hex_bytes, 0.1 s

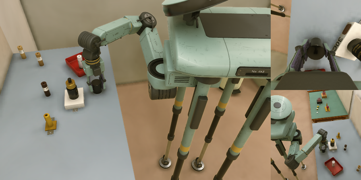R -182 735 772, 0 100 0, -87 0 -50, 44. Base. Camera 767, 0 70 71, 100 0 0

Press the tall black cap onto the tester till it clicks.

8017FF7C0800800800B93800800800
